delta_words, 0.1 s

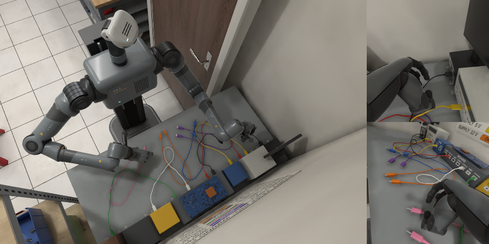R -125 1308 313, 3 96 29, 94 7 -32, 9, tips 17 29 107, 26 64 108, 6 44 75, -13 40 66. L 440 1221 390, 25 92 -30, -62 -9 -78, 13, tips 17 -26 108, 26 -67 109, 6 -44 74, -13 -40 67. Base. Camera 1342, 7 93 36, 100 -7 0

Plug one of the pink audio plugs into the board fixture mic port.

R right 2 down 17 away 10 tipaway 0 open 1t500500500i500500500m500500500r500500500 L right 0 open 1t499500500i500500500m500500500r500500500 B500500500
